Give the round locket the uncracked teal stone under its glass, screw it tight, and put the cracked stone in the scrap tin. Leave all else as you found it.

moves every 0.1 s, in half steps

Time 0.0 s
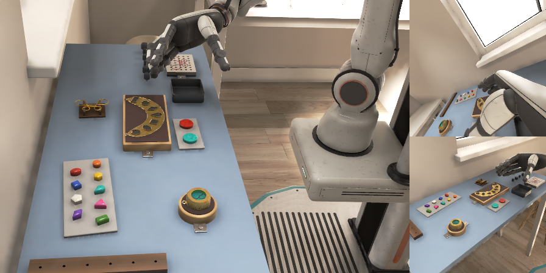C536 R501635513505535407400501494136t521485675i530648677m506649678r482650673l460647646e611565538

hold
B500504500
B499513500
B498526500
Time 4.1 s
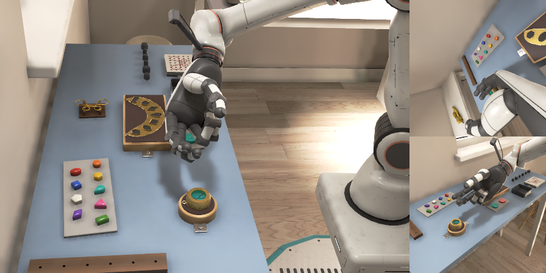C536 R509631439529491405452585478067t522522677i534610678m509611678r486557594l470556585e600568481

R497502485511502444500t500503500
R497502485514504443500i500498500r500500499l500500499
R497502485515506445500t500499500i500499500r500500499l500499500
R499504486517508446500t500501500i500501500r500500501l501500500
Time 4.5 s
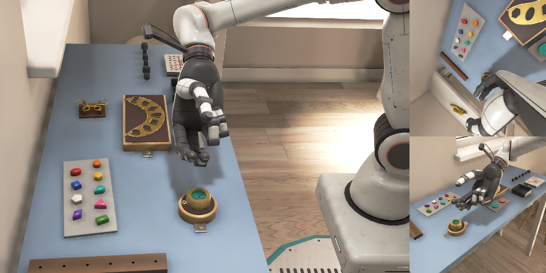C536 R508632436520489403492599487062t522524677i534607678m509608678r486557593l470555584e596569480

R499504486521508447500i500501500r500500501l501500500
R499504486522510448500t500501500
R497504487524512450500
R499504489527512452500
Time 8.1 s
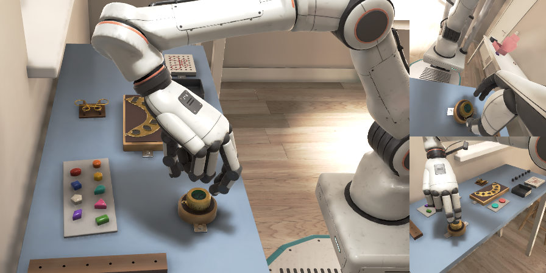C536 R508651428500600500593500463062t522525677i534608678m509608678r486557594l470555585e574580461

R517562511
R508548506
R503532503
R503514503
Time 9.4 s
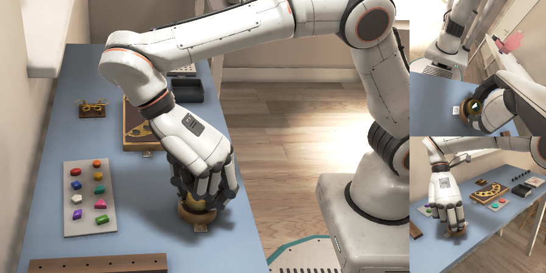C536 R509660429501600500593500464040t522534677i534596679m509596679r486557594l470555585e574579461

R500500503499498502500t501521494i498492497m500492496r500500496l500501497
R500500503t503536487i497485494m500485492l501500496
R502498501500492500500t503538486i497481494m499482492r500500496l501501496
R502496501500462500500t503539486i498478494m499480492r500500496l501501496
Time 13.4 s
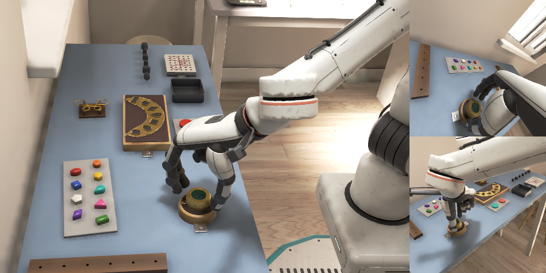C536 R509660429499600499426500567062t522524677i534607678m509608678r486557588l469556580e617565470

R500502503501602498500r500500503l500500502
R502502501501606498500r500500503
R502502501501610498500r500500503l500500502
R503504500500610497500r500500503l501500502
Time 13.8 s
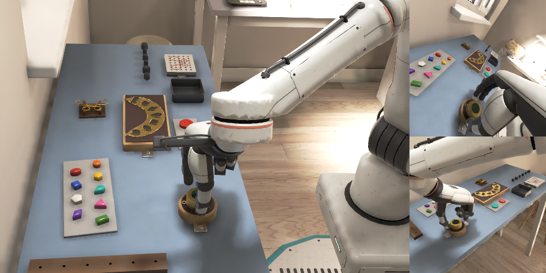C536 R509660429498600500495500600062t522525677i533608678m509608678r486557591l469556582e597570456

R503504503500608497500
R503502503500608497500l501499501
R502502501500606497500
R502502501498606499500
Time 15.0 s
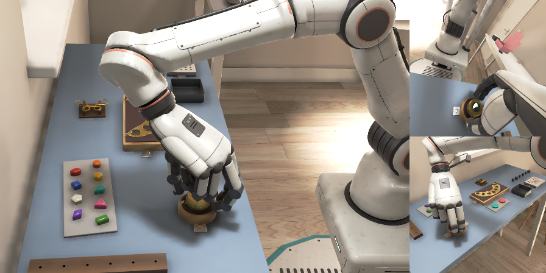C536 R509661429500600501593500462062t522525677i533608678m509608678r486557594l470555584e575579462

hold
R502498501498498499500t500501500m500499500
Rt500507500i500494500m500493500
R502500501500498500500t500512500i500489500m500488500
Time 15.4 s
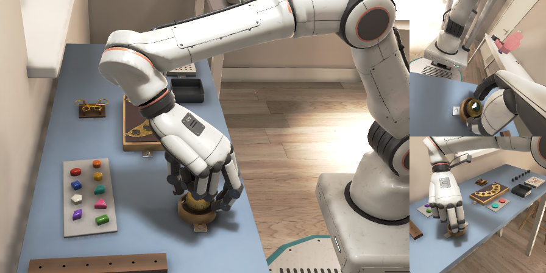C536 R509661429501600500593499463059t522527677i533607678m509606678r486557594l470555584e575579462

R503498503t500512500i500489500m500488500
R503498503500498500500t500511500i500489500m500488500
R502498501500498500500t500500499i500497500m500499499
R502498501t501514496i499496499m499494497r500500498l500501498
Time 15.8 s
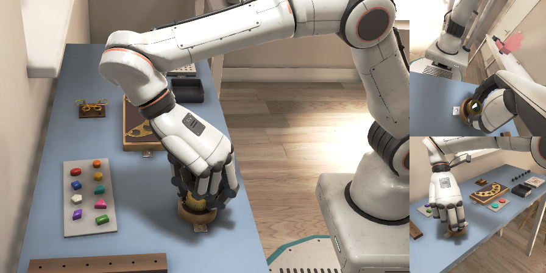C536 R509660429501600500593500464041t521534677i534596678m509596679r486557594l470555584e575579462

R502498501499492502500t503530491i498489496m499487494r500500496l501500496
R502498501499462502500t504541486i498483494m499481492r500500496l501501496
R502496501500430500500t503539487r500500496l501501496
R502496501501414498500t503540487i498482495m500480493r500500496l501501496
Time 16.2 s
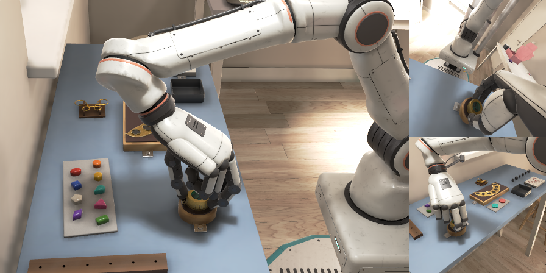C536 R509661429500600499600500491038t522537676i533595677m508596677r486557589l470556580e573581458

R503496500503410500500r500500496
R503496500503406500500t504540486r500501496l500501497
R502496501503400500500m499480492r499501496l500501497
R502496501503394500500
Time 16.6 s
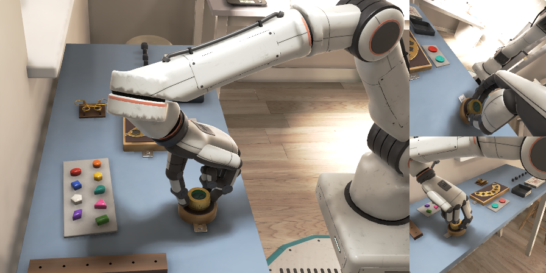C536 R509661429500600499581501559038t521537676i533595677m509596678r486558584l470558575e577580451

R502496501503394500500r499501497l500501497
R502496501503394500500
R503494503502392501500
R503494503502390501500r500502498l500501499
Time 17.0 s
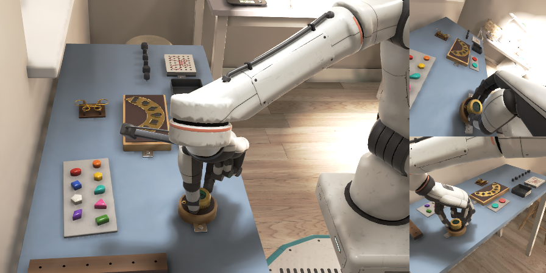C536 R509661429501600499513500599037t522537676i533595677m508596678r486558581l469559573e592572453

R502496504502392501500
R500496503499396502500
R502494501499398502500
R503496503500398503500
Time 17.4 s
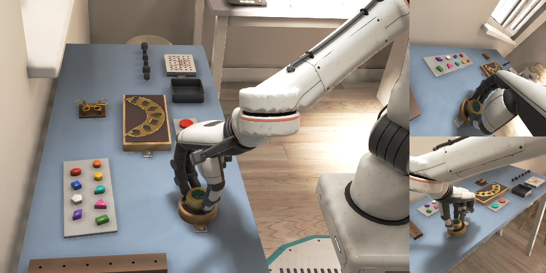C536 R509661429502600500437501578037t522537676i533595677m508595678r486560580l469560572e611566466

R502496504499400502500
R502496504497404503500
R503496503497420503500
R503496503497436503500
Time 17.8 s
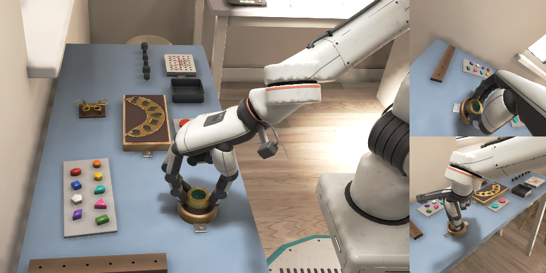C536 R509661429501600501402501520037t523537676i533595678m508595678r486560580l469560572e627565477

R500498503497444500500
R500496503496464502500t501539486r500501499
R500496503496486502500
hold
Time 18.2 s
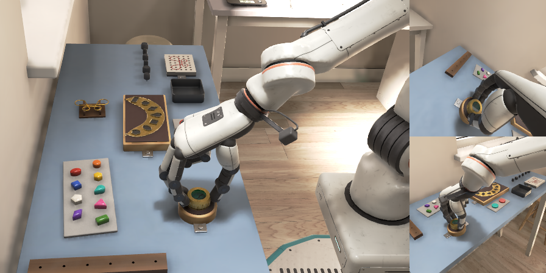C536 R509661429500600500400500492037t522537676i533595678m508595678r486561579l469560572e631565478

hold
Rt501536488i498484495m500482493
R499496502500502500500t500517496i499493498m500492497
Rt500499500i500501500m499500500
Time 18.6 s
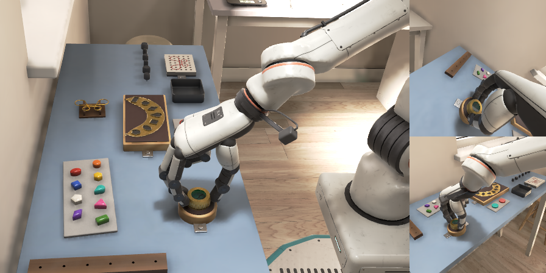C536 R509661429500600500400500493039t522536677i534595677m508596678r486561579l469560572e631565478

R500496503500502500500m500501500
Rt500499500i500502500m500502500
R502498501500506500500t500499500i500502500m500502500
R502500501500526500500t500497500i500504500m500504500
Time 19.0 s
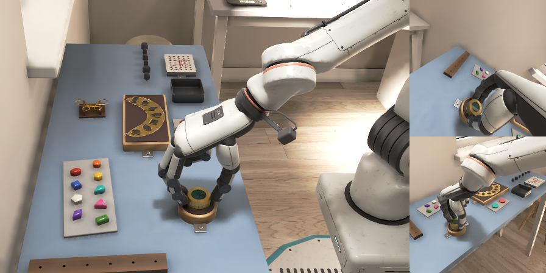C536 R509660429500600500400500497044t522533677i534598678m508598678r486561579l469560572e631565478

R500500500500546500500t500491499i500510500m500509500r500498506l501498505
R500500500500556500500t499491500m501509500r500498505l500498504
R500498500502570501500t499494500r500497510l501497508
R499500502503586500500l500499505
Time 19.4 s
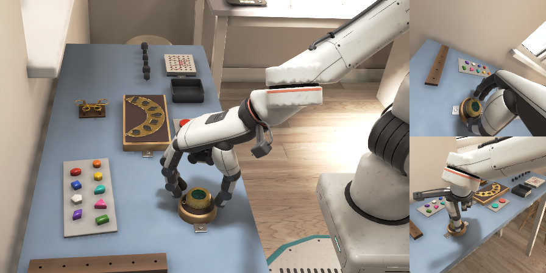C536 R509660429500600499410500544062t521524677i534608678m509608678r486557588l469556579e625565476

R497500500503596500500r500500505l500500504
R497500500501600498500r500500503l500500502
R500500500501604498500t500501500r500500503l501500502
R502502501501608498500l501500502
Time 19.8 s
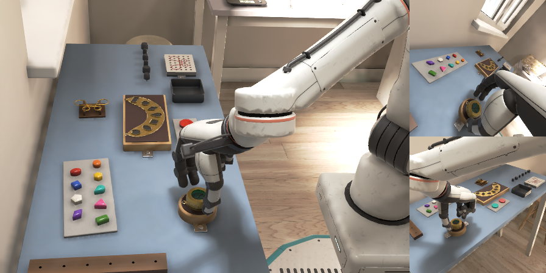C536 R509660429499600499466500594062t521524677i534608678m509608678r486557592l469556582e607567463

R502504501503606497500r500500502l501500502
R502502501501606496500l500499502
R502502501500606497500
R502502501498608499500l500499501
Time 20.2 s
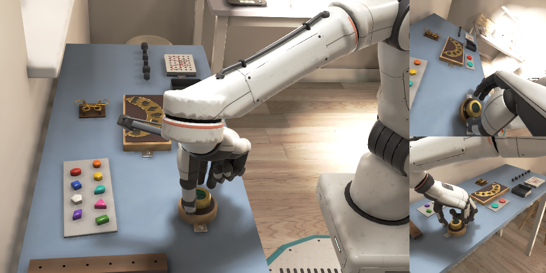C536 R509660429499600500544500590062t521525677i534608678m509608678r486557594l469556585e588574452

R502504501498608499500
R503502503498608499500
R503500503498604499500
R503500503497594497500
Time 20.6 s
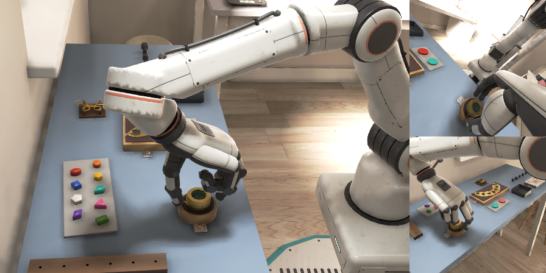C536 R509660429499600501595500532062t521525677i534608678m509608678r486557594l469555585e575581452

R503500503496588499500
R503498503497588500500
R502498501497586500500
R502496501497564500500
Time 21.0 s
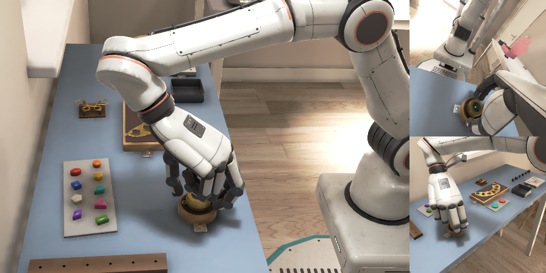C536 R509661429501600502595500468062t521525677i534608678m509608678r486557594l469555585e573580460

R502496501496528502500
hold
hold
Rm500499500
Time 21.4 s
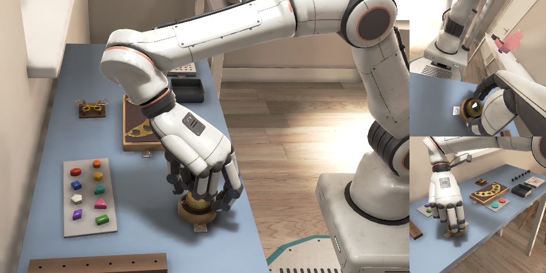C536 R509660429500600500593500462062t521525677i534608678m509608678r486557594l469555585e575579462

Rt500506500i500495500m500494500
R503498503500498500500t500512500i500489500m500488500
Rt500512500i500489500m500488500
R502498501500498500500t500511500i500489500m500487500
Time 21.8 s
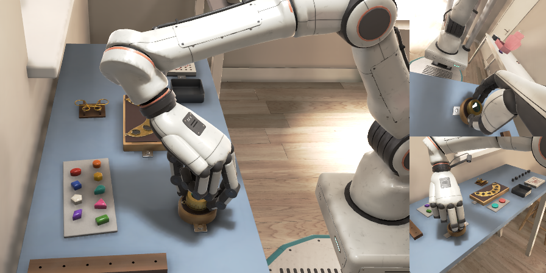C536 R509660429500600500593500463042t521534677i534597678m509597679r486557594l469555585e575579462

R502498501500498500500t500499500m500499500
R502500501500498500500t501513497i499496499m500493497r500500498l501500498
R502500501500498500500t502529491i498490496m499486493r500500496l501501496
R502498501500492500500t503535489i498488496m499483493r500500496
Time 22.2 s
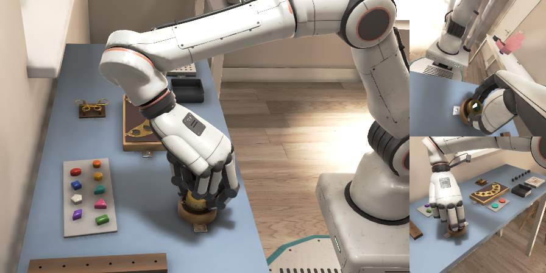C536 R509660429500600500594500465038t522536676i533595677m509596678r486557591l470556582e575579462

R502498501500462500500t502527492i499490497m499487495r500500496l501501496
R502498501500430500500t502528491i499489497m500486494r500500496l501501496
R503498500500414500500r500500496
R503498500501410498500t502532490i498487497m500484494r499501496l500501497
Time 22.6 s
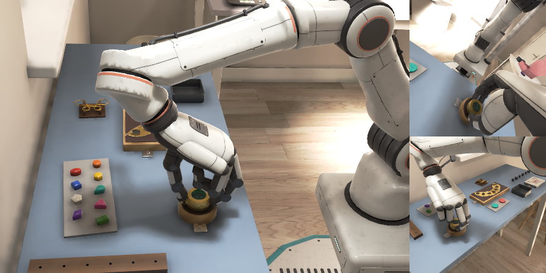C536 R509661429500600499599501517038t522536676i534595677m509596677r486557586l470557578e573581456

R502496501503406500500t503538488i498485496m499482493r499501496l500501497
R502496501503398500500t503538487r500501496l500501497
R502496501503394500500r500501496l500501497
R502496501503390500500m500482493l500501497
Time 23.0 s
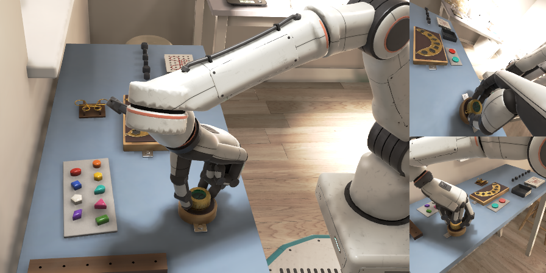C536 R509661429500600499558500581037t522537676i534595677m508596678r486558581l469559574e580579451

R502496501502390501500r499502498
R503496503502392501500
R503496503502390501500
R503496503502394501500r500502499
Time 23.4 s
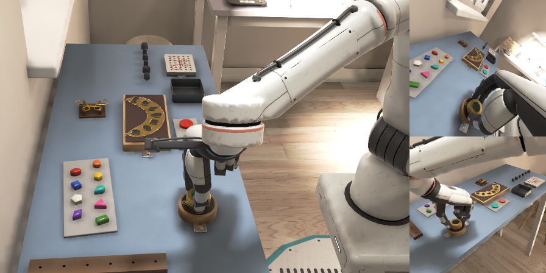C536 R509661429501600500480500598037t522537676i534595677m509596678r486560580l469559572e597570456

R503496503500392500500
R503496503499394502500
R503496503499396502500
R503498503499404502500
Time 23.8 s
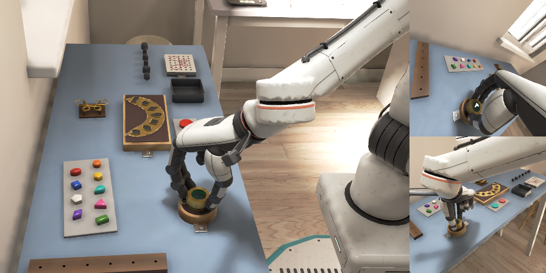C536 R509661429502600501416501554037t522537676i534595677m509596678r486561579l469559572e617565470

R503498503497410503500
R503498503497424503500
R503498503496438502500
R503498503497446500500t501537487i497484495
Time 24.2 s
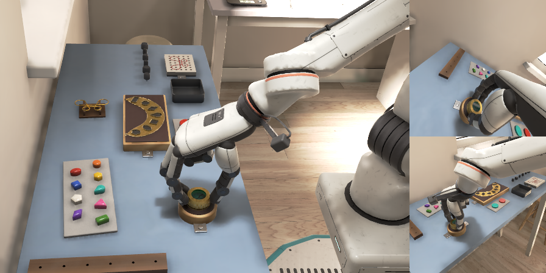C536 R510660429501600501400501503037t523537676i534595677m509596678r486561579l469559572e629565478

R502498504497452500500
R502498504497456500500
R502498504497460500500
R500498503497462500500
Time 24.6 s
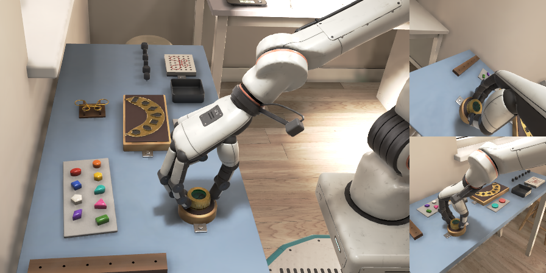C536 R510660429500600501405500470037t522537676i534596677m509596678r486561579l469559572e632565478

R500498503497462500500
R500498503498460499500
R500500503498460499500
R500500503498458499500
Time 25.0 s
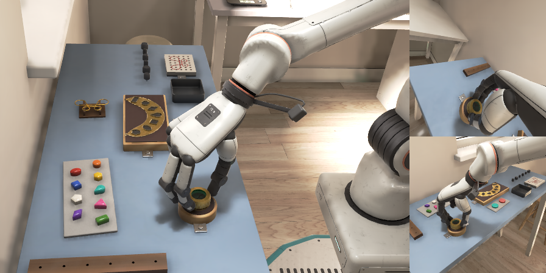C536 R510660429500600501418500442037t522537676i534595677m509596678r486561579l469559572e630565476

R500498503498456499500
R500500503497450497500
R500498503497446497500
R500498503498444499500
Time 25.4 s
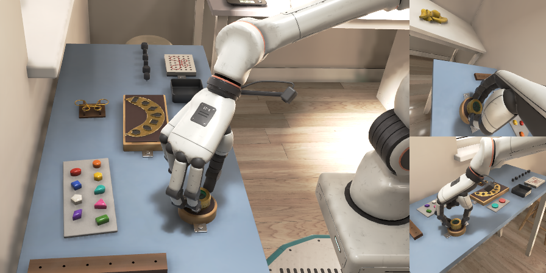C536 R510660429499600501447500415037t521537676i534595677m509596678r486561579l469559572e622565474

R502500501498436499500
R502498501500426497500
R499498502498418496500
R499500502498410496500
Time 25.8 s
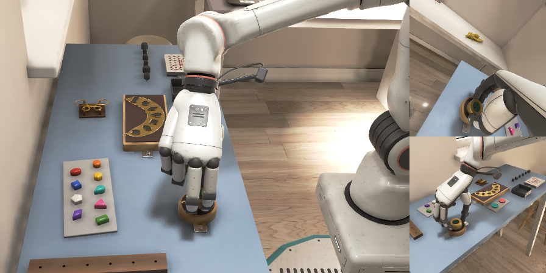C536 R510660429499600500502500400037t521537676i533595677m509596678r486561579l469559572e606566472

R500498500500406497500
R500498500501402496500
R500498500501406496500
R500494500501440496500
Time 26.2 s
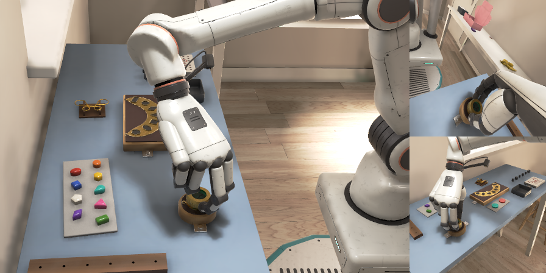C536 R509660429498600499566501425037t521537676i533595677m509596678r486561579l469559572e586572468

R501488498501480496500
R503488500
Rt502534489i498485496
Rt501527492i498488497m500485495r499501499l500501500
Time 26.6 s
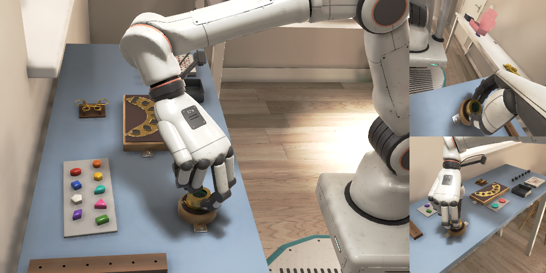C536 R510658429500600500568500427032t520541675i534594677m509594677r486561579l469559572e583574467

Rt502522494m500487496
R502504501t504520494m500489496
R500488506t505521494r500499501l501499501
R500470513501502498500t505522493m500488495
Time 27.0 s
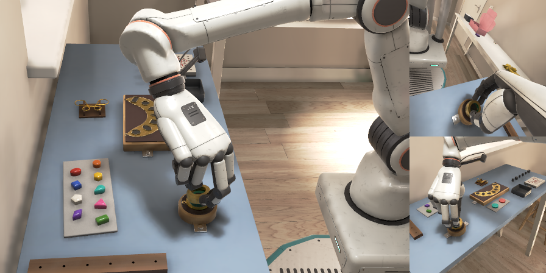C536 R509656430500600500568500427027t521544675i533592677m509593677r485561580l469560572e583574467

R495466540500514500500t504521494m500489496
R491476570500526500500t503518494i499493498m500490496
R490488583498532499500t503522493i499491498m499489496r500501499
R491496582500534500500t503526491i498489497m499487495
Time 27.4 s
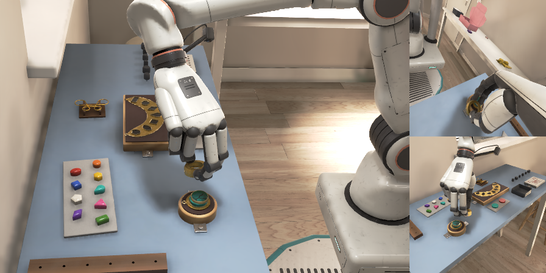C536 R507652444500600499553499415027t521544675i534592677m508592677r486561580l469559573e586572472

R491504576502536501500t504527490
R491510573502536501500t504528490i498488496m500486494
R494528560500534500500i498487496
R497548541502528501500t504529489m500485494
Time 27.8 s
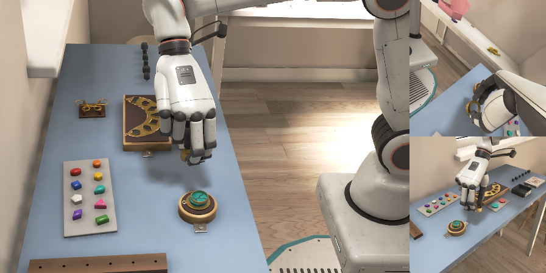C536 R505657458501600499529499404027t521544675i533592676m508592677r486561580l469559573e590571477

R500554521502518501500
R502546507502508501500
R503532500
R501522498
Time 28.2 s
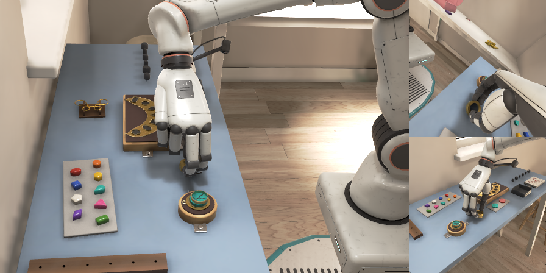C536 R505665460500600500522500403027t521544675i533592676m508592677r486561580l469559573e590571478

R501518498
hold
R503516500
hold
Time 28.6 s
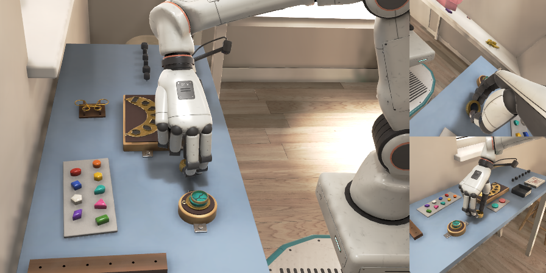C536 R505665460499600501522501403027t521544674i533593677m508593677r486561580l469559573e590570478

hold
R502510501
R502504501
hold
hold
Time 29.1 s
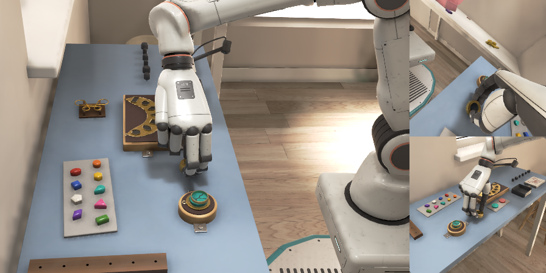C536 R505665460500600501523501403027t521544674i533593677m508593677r486561580l469559573e590571478

R501500498t503525492i498489497m500487495r500499500
R501498498t502510497i499498499m500497498r500499502l501499502
Rt501490501i500510501m501510500r500497509l501497508
Rt500481502i501515501m501516501r500497512l502496508
Rt500477503i501515502m501516502l501498508
